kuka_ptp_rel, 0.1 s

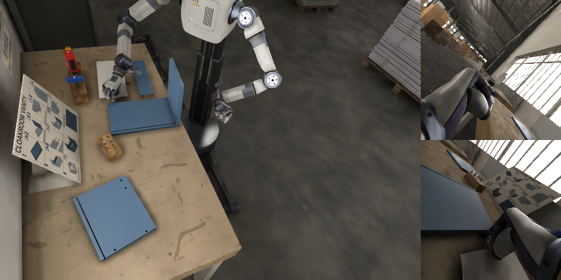R joints 21 46 -47 94 1 -30 55, 597 -250 866, 37 6 -93, 91 16 37, 0, tips 21 44 80, 17 47 124, 6 44 75, -10 41 66, -23 39 60. L joints 15 48 -73 100 -70 -100 -164, 475 315 972, 99 -6 9, -3 -95 -31, 0, tips 21 -44 80, 17 -48 124, 6 -44 75, -10 -40 66, -22 -39 60. Torso joints 810. Base. Camera 1385 538 1888, -63 -16 -76, -43 89 16

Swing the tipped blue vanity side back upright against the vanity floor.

R: PTP_REL {A1 0.49, A2 -0.61, A3 -0.23, A4 -0.46, A5 0.07, A6 -0.24, A7 -0.26}
